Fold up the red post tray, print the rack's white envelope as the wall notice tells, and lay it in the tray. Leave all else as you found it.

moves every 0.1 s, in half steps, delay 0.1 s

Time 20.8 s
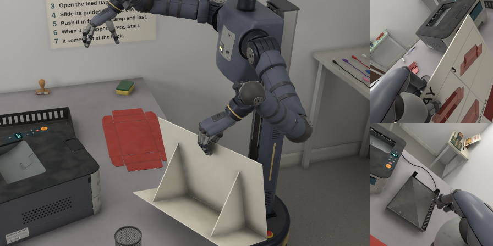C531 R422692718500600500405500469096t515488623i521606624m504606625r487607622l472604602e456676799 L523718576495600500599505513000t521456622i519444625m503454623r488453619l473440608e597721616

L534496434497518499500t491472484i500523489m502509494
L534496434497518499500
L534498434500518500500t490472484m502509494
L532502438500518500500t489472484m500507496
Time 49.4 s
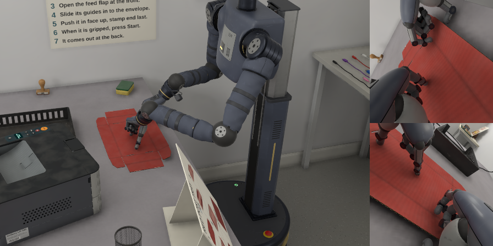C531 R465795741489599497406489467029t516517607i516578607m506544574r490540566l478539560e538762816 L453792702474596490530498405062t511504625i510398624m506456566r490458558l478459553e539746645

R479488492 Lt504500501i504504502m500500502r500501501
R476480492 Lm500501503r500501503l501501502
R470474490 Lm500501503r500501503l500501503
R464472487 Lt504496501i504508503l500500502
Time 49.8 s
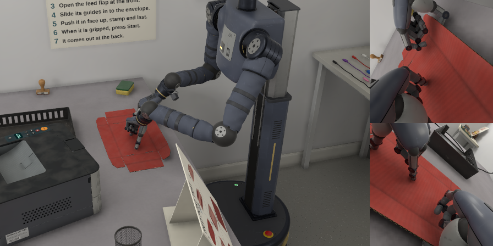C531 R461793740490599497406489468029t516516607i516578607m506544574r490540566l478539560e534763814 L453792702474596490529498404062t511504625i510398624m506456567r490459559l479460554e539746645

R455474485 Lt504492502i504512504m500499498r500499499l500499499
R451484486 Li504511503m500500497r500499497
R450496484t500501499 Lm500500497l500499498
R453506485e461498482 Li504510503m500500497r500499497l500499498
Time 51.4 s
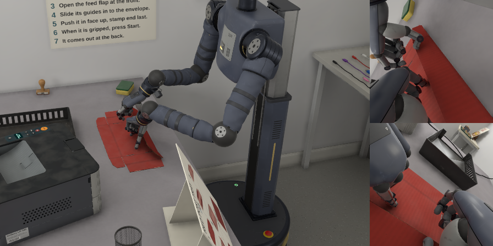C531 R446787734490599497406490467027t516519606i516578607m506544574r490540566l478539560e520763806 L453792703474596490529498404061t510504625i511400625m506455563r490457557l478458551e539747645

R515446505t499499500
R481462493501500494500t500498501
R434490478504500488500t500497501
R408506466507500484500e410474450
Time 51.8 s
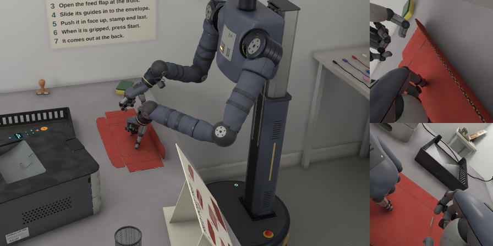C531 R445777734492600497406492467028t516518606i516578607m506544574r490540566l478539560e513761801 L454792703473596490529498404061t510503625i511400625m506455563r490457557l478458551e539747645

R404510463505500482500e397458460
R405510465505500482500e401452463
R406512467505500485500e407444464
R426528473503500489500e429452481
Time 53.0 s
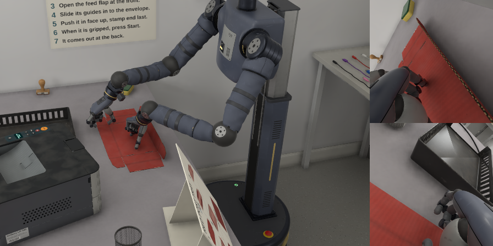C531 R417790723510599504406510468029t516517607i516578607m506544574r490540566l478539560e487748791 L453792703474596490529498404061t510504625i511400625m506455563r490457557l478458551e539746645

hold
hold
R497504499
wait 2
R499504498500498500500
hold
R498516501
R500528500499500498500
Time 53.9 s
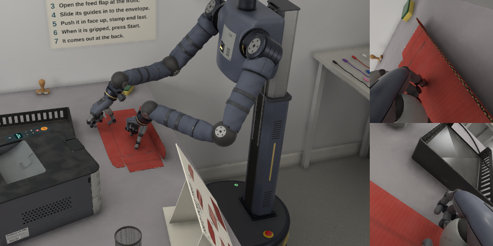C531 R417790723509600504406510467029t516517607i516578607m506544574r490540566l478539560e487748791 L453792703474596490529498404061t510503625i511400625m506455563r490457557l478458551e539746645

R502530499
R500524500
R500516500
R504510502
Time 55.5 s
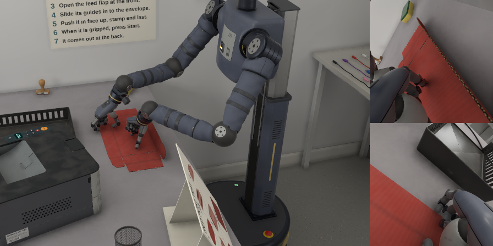C531 R421795726509600503406510467031t516517607i515581609m506544574r490540566l478539560e491751794 L454792703474596491528498404061t510503625i511400625m506455563r490457557l478458551e539746645

Ri502486496
Ri502486496
Ri502486495
R502506499i502486495
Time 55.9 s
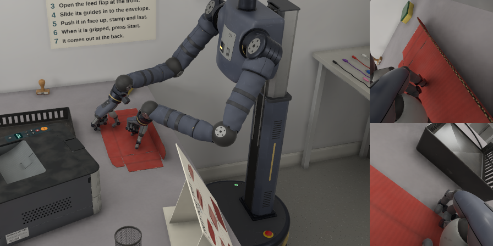C531 R421795726509600503406510467030t516517607i516580608m506544574r490540566l478539560e491751794 L454792703474596491528498404061t510503625i511400625m506455563r490457557l478458551e539746645

R500506500i502486495
R502504499
R503502501
R504500500i502488496
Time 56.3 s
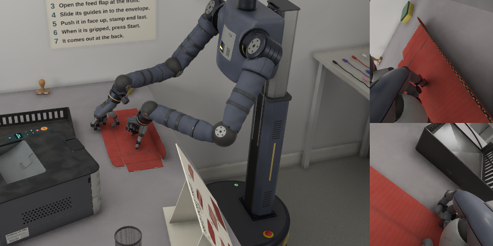C531 R420795726510599503406510467029t516517607i516577607m506544574r490540566l478539560e490750794 L454792703474596491527498404061t510503625i511400625m506455563r490457557l478458551e539746645

R504498500
R506496501
R507494500
R507494500
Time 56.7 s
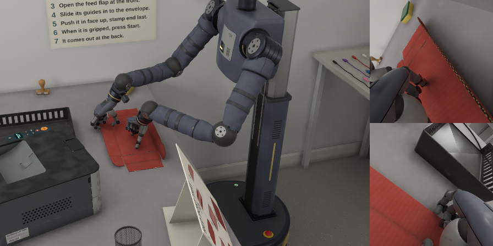C531 R421793726510599503406510467029t516517607i516577607m506544574r490540566l478539560e490750794 L454792703474596491527498404061t510503625i511400625m506455563r490457557l478458551e539746645

R507494500
R510492501
R513490501i501489497
R514490503
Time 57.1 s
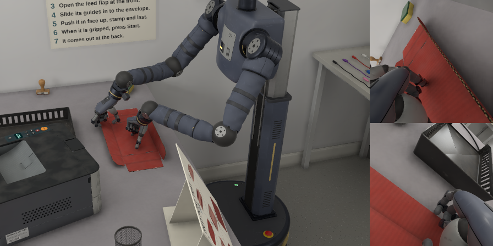C531 R422790726509600503406510467029t516517607i516576607m506544574r490540566l478539560e490750795 L454792703474596491527498404061t510503625i511400625m506455563r490457557l478458551e539746645

R517490504
R519492504i501490497
R519496504i501491498
R517500504
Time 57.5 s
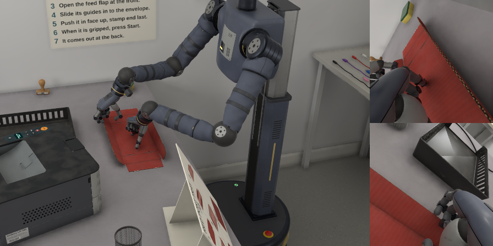C531 R424786727509600503406509467028t516517607i517574606m506544574r490540566l478539560e491750796 L454792703474596491527498404061t510503625i511400625m506455563r490457557l478458551e539746645

R510504501i501494499
R498504497i500495500
R481500493i499502501
R465500489i499507502
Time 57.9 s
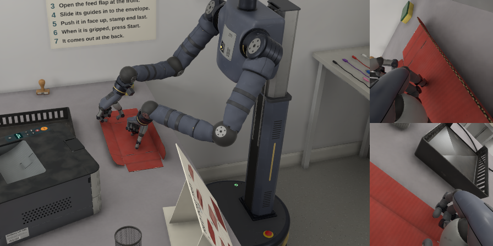C531 R424785727510599503406510467025t516517607i517569606m506544574r490540566l478539560e490750796 L454792703474596491528498404061t510503625i511400625m506455563r490457557l478458551e539746645

R458508489i499508502
R461528491500502500500
R471544495500504500500
R483534499
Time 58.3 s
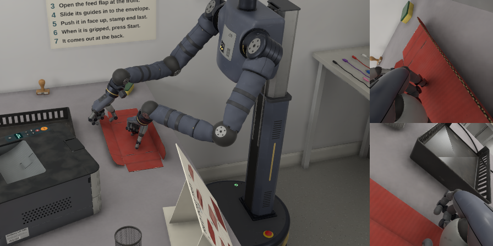C531 R417790725510599503406511468029t516517607i516577608m506544574r490540566l478539560e488748792 L454792703474596491528498404061t510503625i511400625m506455563r490457557l478458551e539746645

R492514498500502500500
hold
hold
R500508504
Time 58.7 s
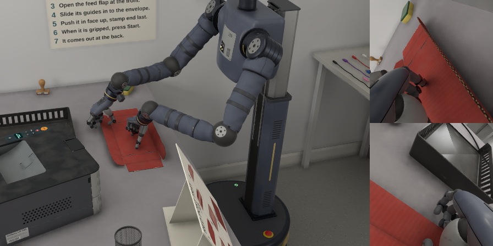C531 R417792725510599503405511469029t516517607i516577608m506544574r490540566l478539560e488748791 L454792703474596491528498404061t510503625i511400625m506455563r490457557l478458551e539746645

R505516508500502500500
R509520506
R509520504
R512514504
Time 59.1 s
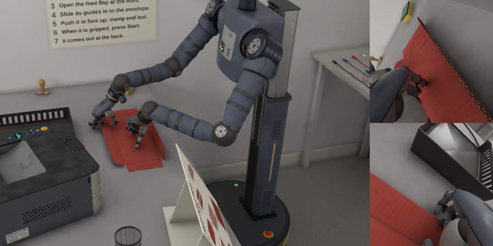C531 R419794726510599503405510470029t516517607i516577608m506544574r490540566l478539560e490750793 L454792703474596491528498404061t510503625i511400625m506455563r490457557l478458551e539746645

R515504505
R518496505
R518488505 Lt505493502i504509503r500499499
R520482506
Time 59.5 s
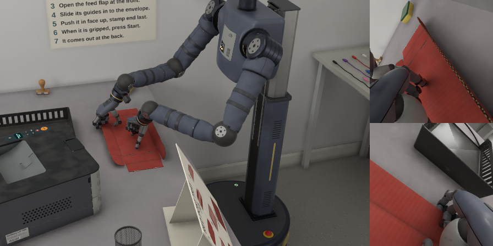C531 R423793728509600503405510470030t516517607i516579608m506544574r490540566l478539560e492752796 L454792703474596491528498404061t510503625i511400625m506455563r490457556l478458551e539746645

R526478507
R532478510i500497499e509504522
R539484513i500495498e513506525
R543496513i500493498e520510525
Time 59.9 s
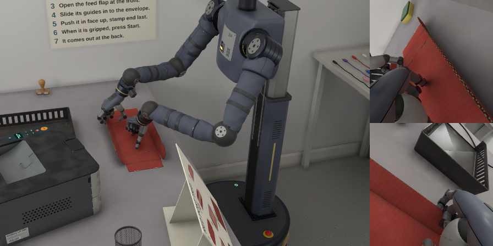C531 R430787730509600503405510470032t516517607i516583608m506543574r490540566l478539560e495753800 L454792703474596491528499404060t510503625i511400625m506455563r490456556l478458551e539746645

R546506514i501492498
R542516514i501491498
R532522510i501492498
R523522507
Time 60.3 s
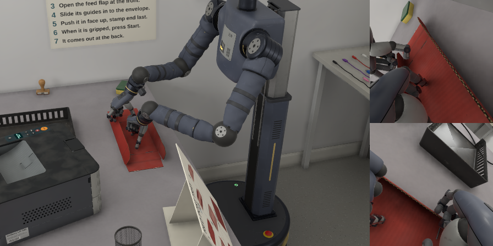C531 R438788732509600503405510470030t516517607i516578607m506544574r490540566l478539560e499755804 L454792703474596491528499404060t510503625i511399625m506455563r490456556l478458551e539746645

R517520504
R508518502i500495500
R506516501
R506516501502500496500
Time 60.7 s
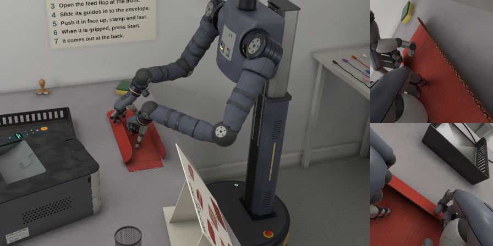C531 R441790733509600502405509470029t516517607i516578606m506544574r490540566l478539560e502756806 L454792703474596491528499404060t510503625i511399625m506455563r490456556l478458551e539746645

R504514500i500494501
R500504500
R494492499i500493501
R488478496
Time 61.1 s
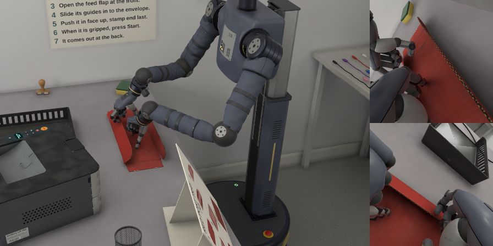C531 R441789733509600503405510471029t516517607i516577608m506544574r490540566l478539560e502756806 L454792703474596491528499404060t510503625i511399625m506455563r490456556l478458551e539746645

R482462495
R477450493i500499500
R473448498i500502500
R460468518503500493500i499505500
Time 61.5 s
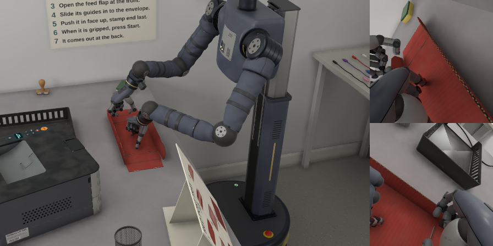C531 R437778732510599503405510470027t516517607i517572608m506544574r490540566l478539560e496753803 L454792703474596491528499404060t510503625i511399625m506455563r490456556l478458551e539746645

R447494543505500485500
R438506555505500482500i500503500
R438508555504500483500
R444508549504500483500i500501500
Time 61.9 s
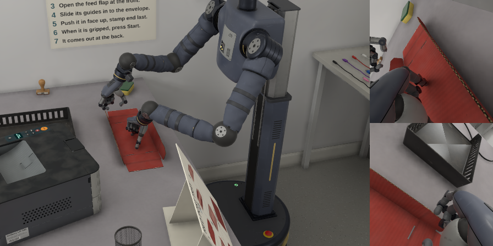C531 R425777743521597507407522471029t516517607i516577608m506544574r490540566l478539560e488748805 L454792703474596491528499404060t510503625i511399625m506455563r490456556l478458551e539746645

R451506542504500488500
R462504533504500491500
R470504524503500493500
R481506512
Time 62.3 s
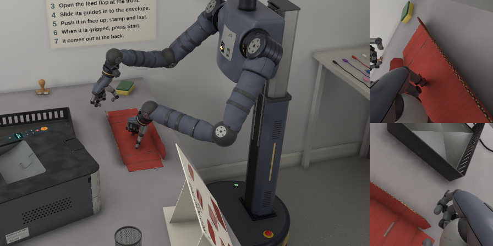C531 R418777751529595509409530472029t516517607i516577608m506544574r490540566l478539560e483743805 L454792703474596491528499404060t510503625i511399625m506455563r490456556l478458551e539746645

R492504503
hold
hold
R496504500499500498500
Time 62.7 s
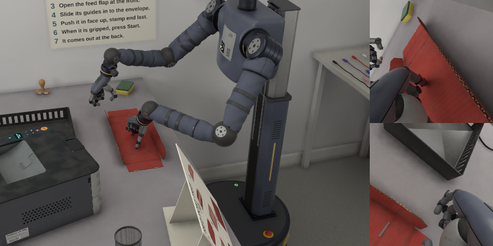C531 R417777751529595509409530472029t516517607i516577608m506544574r490540566l478539560e483743805 L454792703474596491528499404060t510503625i511399625m506455563r490456556l478458551e539746645

R496510500
R497534499501502497500
R503558501
R511558507
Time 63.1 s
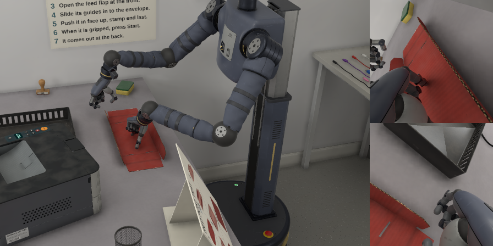C531 R417782752530595509409532472029t516517607i516577608m506544574r490540566l478539560e484744805 L454792703474596491528499404060t510503625i511399625m506455563r490456556l478458551e539746645

R523546514
R538524516
R551506513
R557496500e532514532
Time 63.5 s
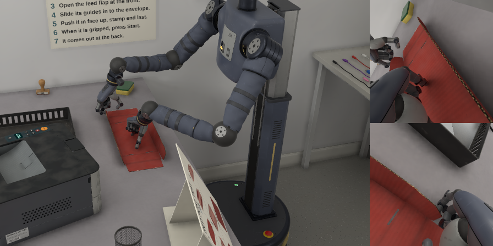C531 R425789755530595509409531472029t516517607i516577608m506544574r490540566l478539560e490748809 L454792703474596491528499404060t510503625i511399625m506455563r490456556l478458551e539746645

R557494486
R551494468
R541494453
R528500447
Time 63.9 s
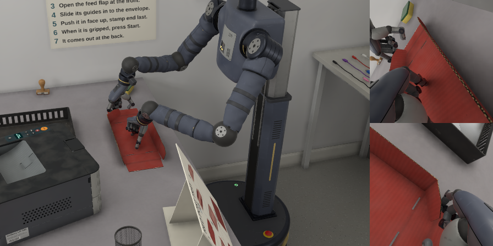C531 R438787749530595509409531472029t516517607i516578608m506544574r490540566l478539560e496752811 L454792703474596491528499404060t510503625i511399625m506455563r490456556l478458551e539746645

R515510448i500499500
R501516450
R495520454
R491516468
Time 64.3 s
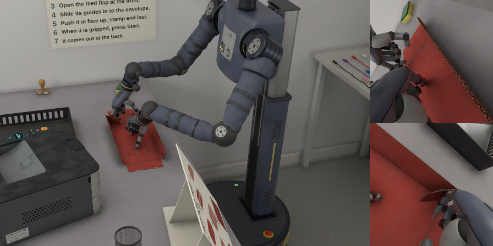C531 R441789739530595509409532473029t516517607i516577608m506544574r490540566l478539560e496753805 L454792703474596491528499404060t510503625i511399625m506455563r490456556l478458551e539746645

R492512484
hold
R497502507i500501500
R501490532
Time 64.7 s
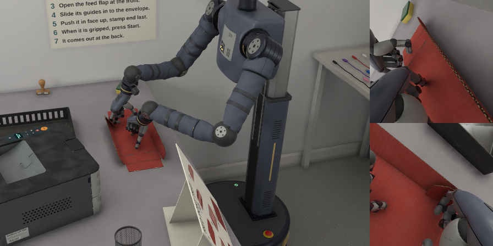C531 R440790736530595509409531472029t516517607i516577608m506544574r490540566l478539560e495753801 L454792703474596491528499404060t510503625i511399625m506455563r490456556l478458551e539746645

R500480557
R486474565
R472470560
R473456543
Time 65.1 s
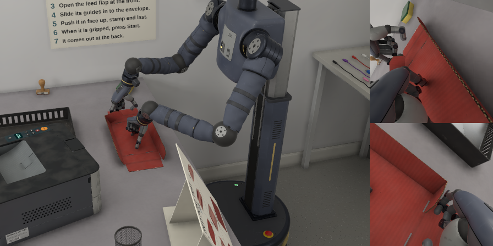C531 R438784750530595509409531472029t516517607i516577608m506544574r490540566l478539560e496751811 L454792703474596491528499404060t510503625i511399625m506455563r490456556l478458551e539746645

R477444517500500500500
R471454473497498507500
R463472433497500514500
R461494416496500517500
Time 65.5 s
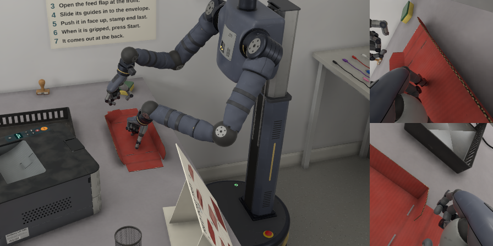C531 R433774745525597507408526472029t516517607i516578608m506544574r490540566l478539560e490749807 L454792703474596491528499404060t510503625i511399625m506455563r490456556l478458551e539746645

R462512413495500518500
R461530416495500518500
R464542424496500517500
R479558454496500509500
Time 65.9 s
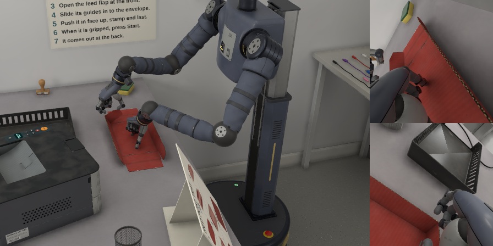C531 R425778727512599504405513471029t516517607i516578608m506544574r490540566l478539560e488749795 L454792703474596491528499404060t510503625i511399625m506455563r490456556l478458551e539746645

R494570487498500504500
R512554504
R522526510
R524508508
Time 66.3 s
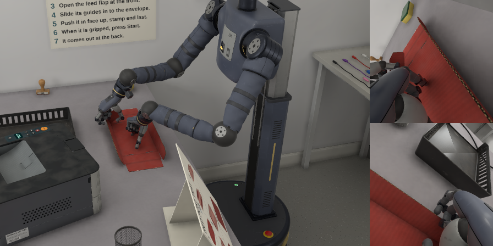C531 R427788726510599503405511470029t516517607i516578608m506544574r490540566l478539560e493752795 L454792703474596491528499404060t510503625i511399625m506455563r490456556l478458551e539746645

R521502508
R515504505e506502513
Ri500499500
R489506497
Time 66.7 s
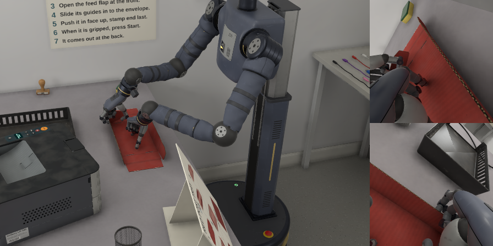C531 R431787727509600503405510471030t516517607i516578608m506544574r490540566l478539560e494753798 L454792703474596491528498404060t510503625i511399625m506455563r490456556l478458551e539746645

R477496493i500498500
R478464495
R492436503500498500500
R522444531497488507500i500501500
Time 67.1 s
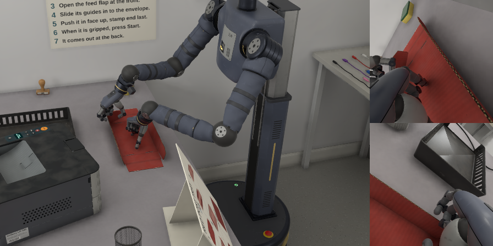C531 R428781726510599503405511470029t516517607i516577608m506544574r490540566l478539560e491751796 L454792703474596491528499404060t510503625i511399625m506455563r490456556l478458551e539746645

R549468559491478513500i500501500
R563484574489472516500
R567492576489472516500
R567506576491472515500
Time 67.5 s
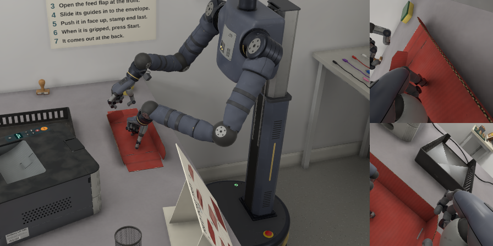C531 R439774739499600497411498455029t516517607i516577608m506544574r490540566l478539560e498752813 L454792703474596491528498404060t510503625i511399625m506455563r490456556l478458551e539746645

R565518573491472515500
R558522565492474514500
R549522556493478511500
R537518543494482509500
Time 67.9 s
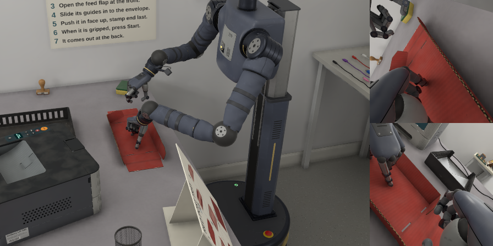C531 R452776754488599490423484439029t516517607i516577608m506544574r490540566l478539560e515746840 L454792703474596491528498404060t510503625i511399625m506455563r490456556l478458551e539746645

R525514532496486505500
R512510516
R500504504500498500500
R494502499500500500500
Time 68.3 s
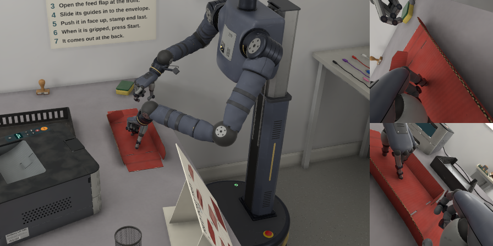C531 R458778760485598486429480433029t516517607i516577608m506544574r490540566l478539560e522737852 L454792703474596491528499404060t510503625i511399625m506455563r490456556l478458551e539746645

hold
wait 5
R494504499
R494510499
R493532497
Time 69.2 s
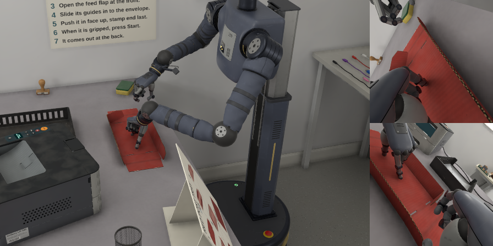C531 R457779760485598486429480433029t516517607i516577608m506544574r490540566l478539560e522738852 L454792703474596491528498404060t510503625i511399625m506455563r490456556l478458551e539746645

R489556497
R480558498500500500500
R467544497498498501500
R455522488496488505500
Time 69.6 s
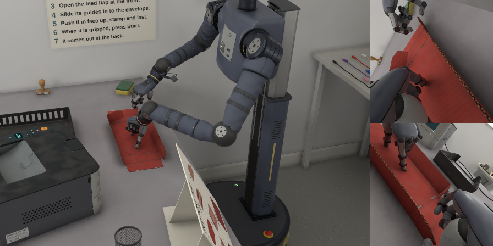C531 R455789760485598486429479433029t516517607i516577608m506544574r490540566l478539560e523741850 L454792703474596491528498404060t510503625i511399625m506455563r490456556l478458551e539746645

R447504476491476508500
R449492464489472509500
R456488452488472507500
R471488443490478506500
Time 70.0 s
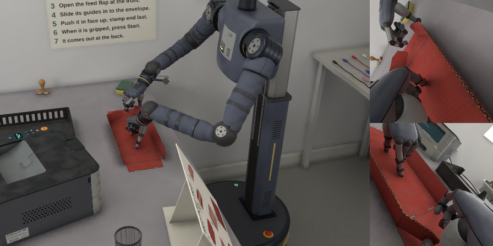C531 R444788751483595475445470422029t516517607i516577608m506544574r490540566l478539560e508736848 L454792703474596491528498404060t510503625i511399625m506455563r490456556l478458551e539746645

R485490439493484504500
R501498438
R510508444
R521516451
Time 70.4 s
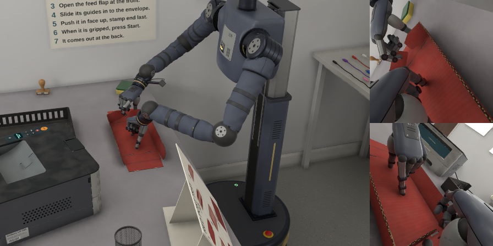C531 R444787738483594471452466419029t516517607i516577608m506544574r490540566l478539560e504741840 L454792703474596491528499404060t510503625i511399625m506455563r490456556l478458551e539746645

R527520460
R521516473
R510510486
hold
